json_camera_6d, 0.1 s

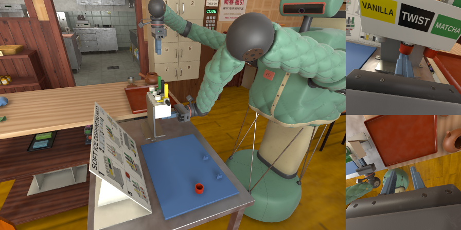R -81 -351 995, -1 86 50, -28 -49 83, 36. L -46 8 889, -94 21 -26, -33 -47 82, 0. Base. Camera 519, 1 -87 -50
{"right": {"position": [-0.081, -0.351, 0.995], "rotation": [-0.959, 0.136, -0.250, -0.285, -0.485, 0.827], "gripper": 0.036}, "left": {"position": [-0.046, 0.008, 0.889], "rotation": [-0.048, -0.857, -0.513, -0.332, -0.471, 0.817], "gripper": 0.000}, "base": [0.000, 0.000, 0.000]}

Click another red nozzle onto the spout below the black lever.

{"right": {"position": [-0.081, -0.351, 0.995], "rotation": [-0.958, 0.136, -0.251, -0.285, -0.486, 0.826], "gripper": 0.036}, "left": {"position": [-0.046, -0.001, 0.884], "rotation": [-0.048, -0.857, -0.514, -0.332, -0.471, 0.817], "gripper": 0.001}, "base": [0.000, 0.000, 0.000]}
